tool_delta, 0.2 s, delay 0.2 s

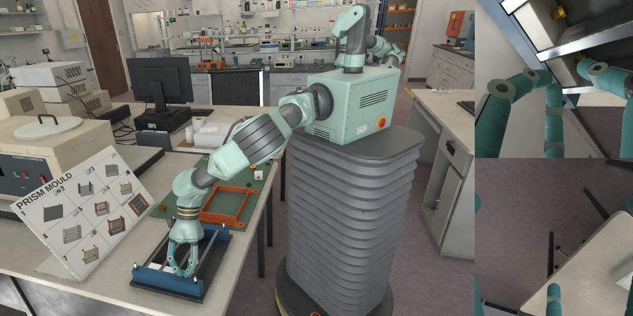R 490 319 1373, 0 100 0, -98 0 22, 142, tips 0 -82 147, 71 41 147, -71 41 147. L -185 624 566, -12 90 -42, 26 44 86, 20, tips 0 34 146, 9 -5 147, -8 -4 147. Base. Camera 692, -3 44 90, 100 6 0

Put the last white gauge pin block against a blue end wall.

R500500500500500500500 L511505472498505510501t500501500i499500500m500500500 B500500500
